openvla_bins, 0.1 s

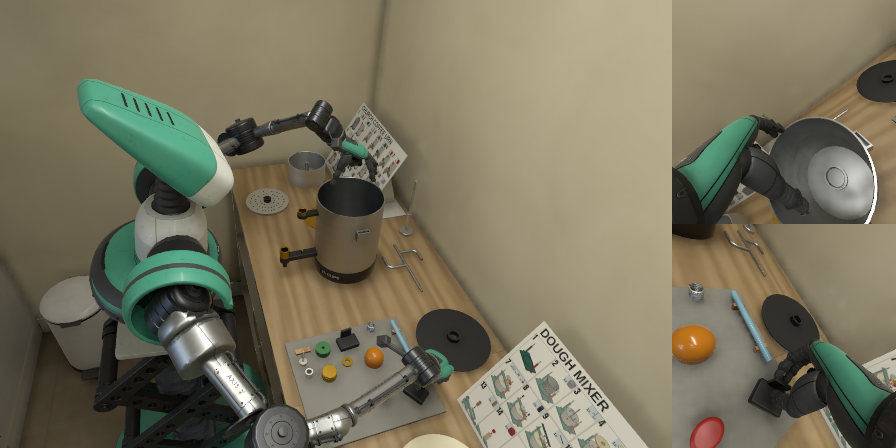R 213 387 1103, -7 78 63, 63 -45 63, 16, tips 15 29 124, 24 60 126, 6 60 125, -10 40 66, -21 39 59. L 49 -128 1274, -6 77 64, -96 13 -25, 96, tips 15 12 123, 23 -106 124, 6 -106 125, -10 -40 66, -21 -39 60. Base. Camera 1034, 6 -77 -64

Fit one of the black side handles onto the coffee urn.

128 128 128 128 128 128 18 128 128 128 128 127 128 128 127 128 128 128 128 128 128 128 128 128 128 128 128 128 255 128 128 128 128 128 128 128 128 128 128 128 128 128 128 128 128 128 128
